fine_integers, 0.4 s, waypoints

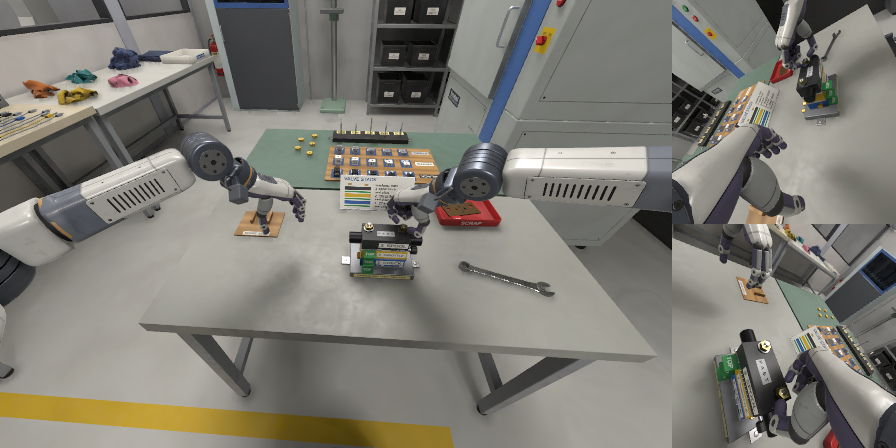R 552 -180 122, 0 -1 -100, 81 58 -1, 15, tips 17 26 107, 17 67 108, 6 44 74, -10 40 66, -21 39 59. L 577 103 129, 0 -1 -100, -49 87 -1, 71, tips 15 -4 125, 21 -89 126, 4 -89 126, -12 -90 122, -28 -92 108. Base. Head -2 43. Camera 133 -3 532, 73 -3 -68, -4 -100 0
55189,-17965,12190,-14352,-27944,98,1458,1692,2592,10670,1722,6732,10754,647,4368,7428,-965,4003,6604,-2113,3907,5941,57651,10298,12908,-7945,30382,-90,7081,1465,-358,12466,2107,-8929,12558,414,-8949,12573,-1232,-8993,12181,-2795,-9221,10819,0,0,0,-429,7494

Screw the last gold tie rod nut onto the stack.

55390,-17932,12092,-5404,-30951,77,1473,1701,2592,10670,1721,6726,10747,647,4381,7374,-971,4005,6609,-2075,3882,5959,57672,10261,12896,-7943,30382,-76,7112,1467,-342,12464,2104,-8948,12556,417,-8969,12575,-1209,-8999,12177,-2797,-9231,10823,-4,2,-1,-434,7495
